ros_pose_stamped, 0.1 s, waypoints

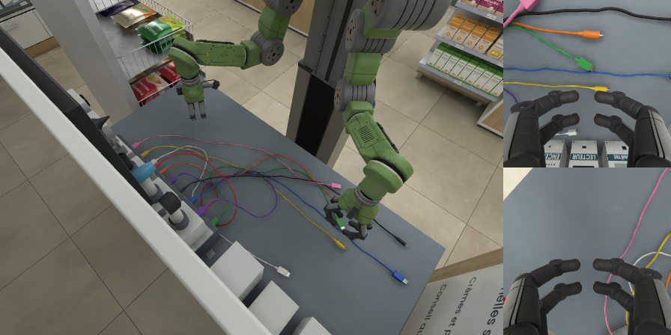R 350 -242 72, 0 0 -100, 50 86 0, 15, tips 19 -16 130, 18 16 130, -18 16 131, -18 -16 131. L 302 385 85, 17 1 -98, -9 100 0, 19, tips 19 17 132, 18 -19 132, -18 -18 132, -18 18 132. Base. Camera 667 404 821, -35 -38 -85, -75 67 1
right_pose: {position: {x: 0.3497, y: -0.2416, z: 0.0716}, orientation: {x: 0.261, y: 0.965, z: -0.001, w: 0.000}}
right_gripper: {position: 0.0154}
right_thumb: {thumb_x: 0.0186, thumb_y: -0.0159, thumb_z: 0.1304}
right_index: {index_x: 0.0184, index_y: 0.0155, index_z: 0.1303}
right_middle: {middle_x: -0.0184, middle_y: 0.0158, middle_z: 0.1308}
right_ring: {ring_x: -0.0184, ring_y: -0.0155, ring_z: 0.1308}
left_pose: {position: {x: 0.3019, y: 0.3848, z: 0.0845}, orientation: {x: -0.044, y: 0.995, z: 0.003, w: 0.088}}
left_gripper: {position: 0.0194}
left_thumb: {thumb_x: 0.0188, thumb_y: 0.0168, thumb_z: 0.1320}
left_index: {index_x: 0.0184, index_y: -0.0186, index_z: 0.1324}
left_middle: {middle_x: -0.0184, middle_y: -0.0183, middle_z: 0.1322}
left_ring: {ring_x: -0.0184, ring_y: 0.0182, ring_z: 0.1324}
base: {forward: 0.0000, left: 0.0000, turn_left: 0.000}

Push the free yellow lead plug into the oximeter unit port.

right_pose: {position: {x: 0.3503, y: -0.2423, z: 0.0707}, orientation: {x: 0.259, y: 0.966, z: -0.001, w: 0.000}}
right_gripper: {position: 0.0153}
right_thumb: {thumb_x: 0.0186, thumb_y: -0.0158, thumb_z: 0.1304}
right_index: {index_x: 0.0184, index_y: 0.0154, index_z: 0.1304}
right_middle: {middle_x: -0.0184, middle_y: 0.0160, middle_z: 0.1310}
right_ring: {ring_x: -0.0184, ring_y: -0.0161, ring_z: 0.1307}
left_pose: {position: {x: 0.3027, y: 0.3844, z: 0.0854}, orientation: {x: -0.047, y: 0.995, z: 0.003, w: 0.083}}
left_gripper: {position: 0.0000}
left_thumb: {thumb_x: 0.0187, thumb_y: -0.0056, thumb_z: 0.1392}
left_index: {index_x: 0.0184, index_y: -0.0137, index_z: 0.1465}
left_middle: {middle_x: -0.0184, middle_y: -0.0134, middle_z: 0.1464}
left_ring: {ring_x: -0.0184, ring_y: 0.0133, ring_z: 0.1466}
base: {forward: 0.0001, left: -0.0004, turn_left: -0.001}
